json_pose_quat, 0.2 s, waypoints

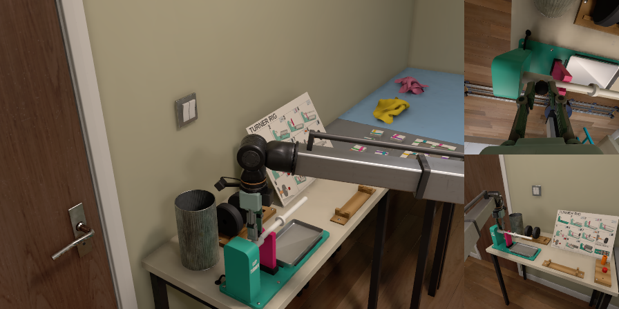R 903 466 174, 0 0 -100, 25 -97 0, 24. Camera 295 1297 915, 56 -70 -45, -79 -61 -5
{"arm": {"position": [0.903, 0.466, 0.174], "rotation": [0.000, 0.992, 0.126, 0.000], "gripper": 0.024}}

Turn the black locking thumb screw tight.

{"arm": {"rotation": [0.000, 0.983, -0.182, 0.000], "gripper": 0.014}}
